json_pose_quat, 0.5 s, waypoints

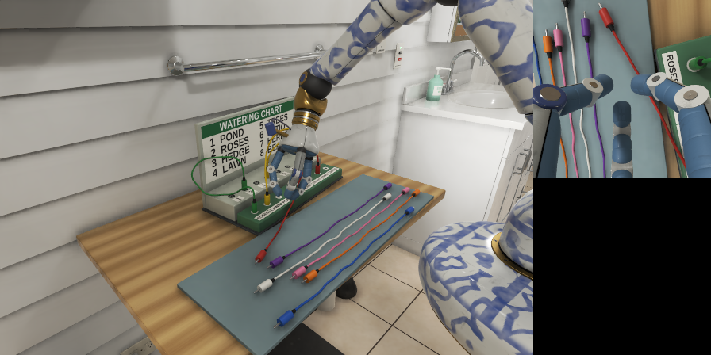R 469 230 109, -23 48 -85, 82 -37 -43, 20, tips 0 -18 147, 15 9 147, -16 9 147. Base. Camera -53 631 446, 76 -50 -42, -56 -83 -1
{"arm": {"position": [0.469, 0.230, 0.109], "rotation": [0.276, -0.827, -0.488, -0.024], "gripper": 0.020, "thumb": [0.000, -0.018, 0.147], "index": [0.015, 0.009, 0.147], "middle": [-0.016, 0.009, 0.147]}, "base": [0.000, 0.000, 0.000]}

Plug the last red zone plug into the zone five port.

{"arm": {"position": [0.445, 0.288, 0.074], "rotation": [0.314, -0.907, -0.266, 0.088], "thumb": [0.000, -0.018, 0.146]}}
